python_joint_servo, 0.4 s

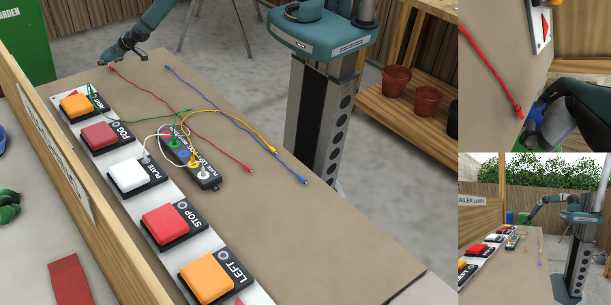R joints 49 84 54 -10 -58, 546 -599 32, -10 -66 -74, 99 -12 -3, 14, tips 18 26 107, 17 68 108, 7 44 74. Torso joints 779. Base. Camera 1110 1033 1005, -43 -60 -67, -81 59 0
arm.servo_j([0.863, 1.466, 0.946, -0.183, -1.013])
arm.gripper.move(0.014)
arm.move_thumb(0.018, 0.026, 0.107)
arm.move_index(0.017, 0.068, 0.108)
arm.move_middle(0.007, 0.044, 0.074)
torso.move(0.779)
base.move(0.000, 0.000, 0.000)

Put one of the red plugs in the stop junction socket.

arm.servo_j([0.864, 1.521, 0.888, -0.181, -1.014])
arm.gripper.move(0.015)
arm.move_middle(0.007, 0.044, 0.075)
